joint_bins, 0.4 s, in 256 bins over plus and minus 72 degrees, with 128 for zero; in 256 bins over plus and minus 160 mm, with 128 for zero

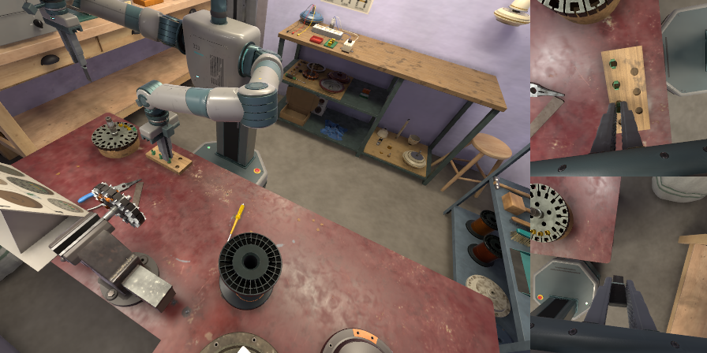R joints 115 74 -84 124 -67 110 -126, 416 -409 229, 0 -1 -100, 0 -100 1, 25. L joints 105 27 -106 117 -82 76 -3, 507 74 53, 0 -1 -100, -100 1 0, 9. Torso joints 542. Base. Camera 961 637 747, -62 -22 -75, -46 88 13

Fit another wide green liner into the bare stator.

128 128 128 128 128 128 128 31 135 123 133 125 138 132 129 15 129 128 128 128
